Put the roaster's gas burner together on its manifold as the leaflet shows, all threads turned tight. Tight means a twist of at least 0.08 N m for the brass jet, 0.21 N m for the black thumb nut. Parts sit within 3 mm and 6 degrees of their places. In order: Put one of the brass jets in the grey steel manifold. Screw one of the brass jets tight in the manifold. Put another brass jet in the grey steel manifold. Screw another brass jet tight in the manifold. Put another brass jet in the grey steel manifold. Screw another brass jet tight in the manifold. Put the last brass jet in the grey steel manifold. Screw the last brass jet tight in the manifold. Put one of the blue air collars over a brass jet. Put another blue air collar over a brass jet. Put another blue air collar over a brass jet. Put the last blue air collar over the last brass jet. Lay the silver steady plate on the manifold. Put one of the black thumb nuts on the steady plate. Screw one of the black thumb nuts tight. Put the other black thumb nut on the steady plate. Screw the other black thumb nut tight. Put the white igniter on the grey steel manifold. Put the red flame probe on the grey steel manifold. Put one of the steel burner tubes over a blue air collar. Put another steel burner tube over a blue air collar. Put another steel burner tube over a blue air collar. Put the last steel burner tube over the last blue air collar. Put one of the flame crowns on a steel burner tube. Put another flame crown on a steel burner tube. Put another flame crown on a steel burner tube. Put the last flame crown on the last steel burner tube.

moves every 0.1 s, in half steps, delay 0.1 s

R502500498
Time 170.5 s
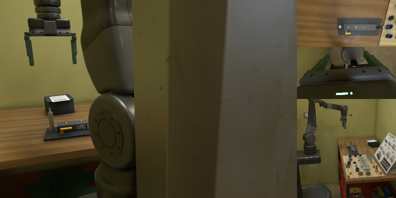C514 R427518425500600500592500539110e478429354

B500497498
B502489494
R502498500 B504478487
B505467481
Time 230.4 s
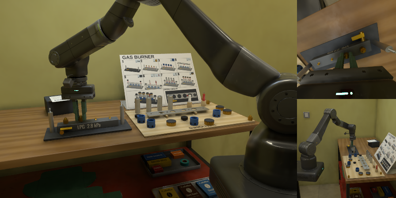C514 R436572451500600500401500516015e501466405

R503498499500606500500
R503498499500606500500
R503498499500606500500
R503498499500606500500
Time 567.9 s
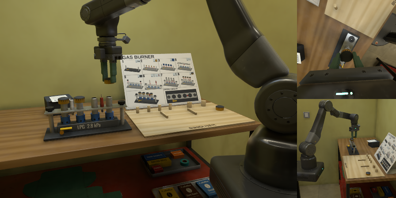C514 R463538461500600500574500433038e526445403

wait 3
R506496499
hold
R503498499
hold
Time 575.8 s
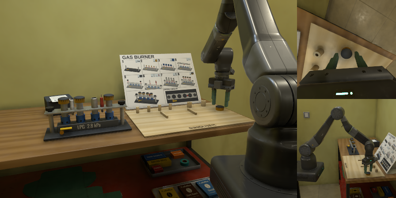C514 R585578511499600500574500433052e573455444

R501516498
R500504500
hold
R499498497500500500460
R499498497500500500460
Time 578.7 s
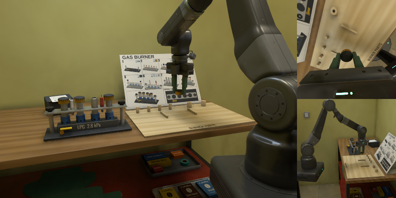C514 R531556489500600501574500433038e551441418

R404466460
R406468462
R407468460
R405468459
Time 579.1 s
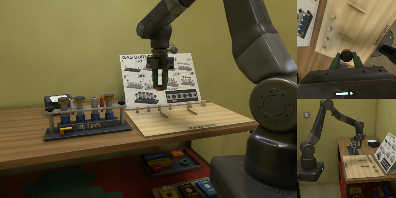C514 R507548480500600501574500433038e543440410

R405466459
R407468460
R406468462
R406468462
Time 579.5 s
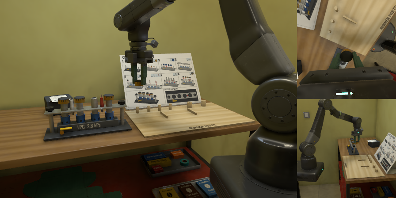C514 R488542472500600501574500433038e538440406

R407468460
R407470460
R410474462
R418484465
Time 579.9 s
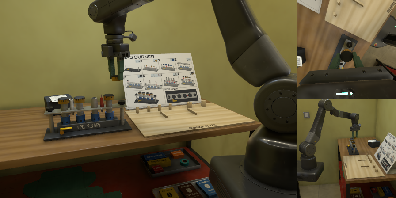C514 R467535463500600501574500433038e529443403

R434498473
R454512480
R474522488
R492524495
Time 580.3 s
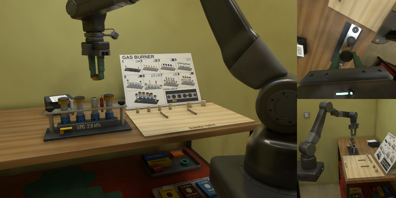C514 R451536457500600500574500433038e519449402

R499514497
hold
hold
hold
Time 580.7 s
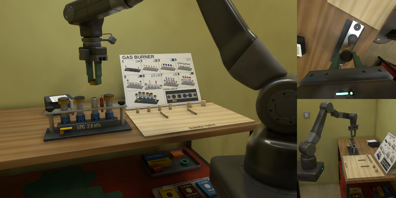C514 R450539457500600500574500433038e519449402

hold
hold
R504498500
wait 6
R499512494
R495528490
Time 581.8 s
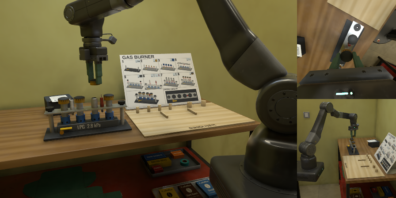C514 R450539457500600500574500433038e519449402

R495538490
R495538492500502500500
R499536494
R501532498
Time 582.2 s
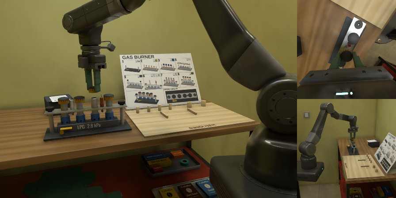C514 R449547455500600500574500433038e516451403

R503522499
R503514499
R504510500
R504508500
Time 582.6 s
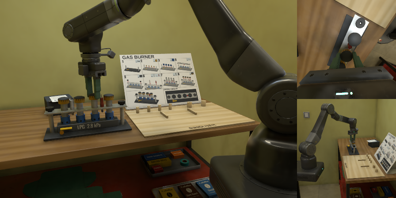C514 R449552455500600500574500432038e514453403

R503504499
hold
hold
R501500498500500500511
hold
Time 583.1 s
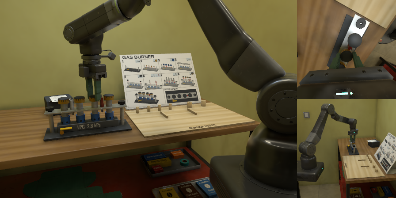C514 R449554455500600500574500432038e514453404

hold
R503500499
hold
hold
